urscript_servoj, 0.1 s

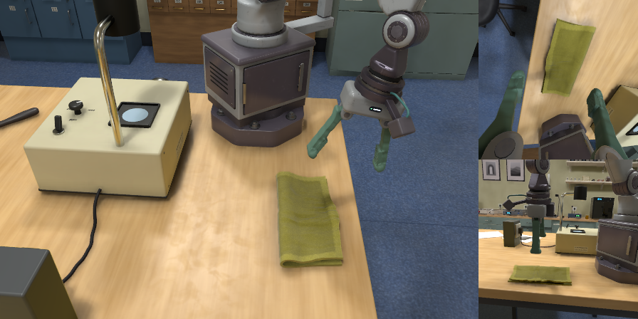R joints 4 38 115 -20 34 47, 362 -69 153, -11 -19 -98, -54 -81 22, 100. Camera 745 -511 578, -67 41 -61, 52 85 0
servoj([0.0722, 0.6647, 2.0048, -0.3513, 0.6014, 0.8208])
rq_move(0)

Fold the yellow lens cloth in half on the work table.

halt
